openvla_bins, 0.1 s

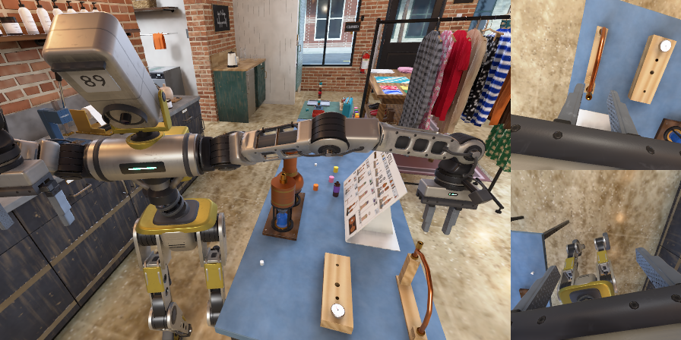R -429 98 484, 4 86 51, -100 6 -2, 110. L 457 145 625, 0 93 38, -97 -10 24, 35. Base. Camera 751, -4 -86 -51

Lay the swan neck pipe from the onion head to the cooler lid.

128 128 128 128 128 128 255 128 129 128 128 128 128 81 128 128 128
